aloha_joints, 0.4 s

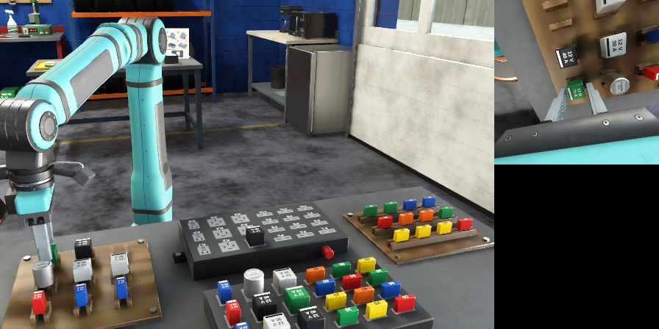R joints 21 -8 111 0 77 64, 536 -185 42, 0 1 -100, 100 7 0, 37. Camera 1283 1 460, -91 22 -36, 23 97 0
[0.373, -0.137, 1.936, 0.006, 1.344, 1.122, 0.33]

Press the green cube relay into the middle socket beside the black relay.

[0.370, -0.137, 1.948, 0.001, 1.330, 1.127, 0.33]
